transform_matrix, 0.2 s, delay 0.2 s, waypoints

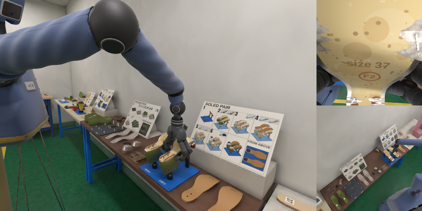R 832 -345 119, 2 1 -100, 34 -94 0, 47, tips 0 -37 163, 15 33 160, -15 31 158. Base. Camera 463 -1005 537, 36 91 -19, 93 -37 3
matrix: 0.939 0.343 0.016 0.832 0.343 -0.939 0.006 -0.345 0.017 0.000 -1.000 0.119; gripper: 0.047; thumb: 0.000 -0.037 0.163; index: 0.015 0.033 0.160; middle: -0.015 0.031 0.158
base: 0.000 0.000 0.000

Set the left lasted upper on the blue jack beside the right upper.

matrix: 0.942 0.337 0.014 0.828 0.337 -0.942 0.008 -0.346 0.015 -0.003 -1.000 0.115; gripper: 0.049; thumb: 0.000 -0.039 0.165; index: 0.015 0.035 0.160; middle: -0.015 0.033 0.158
base: 0.000 0.000 -0.001
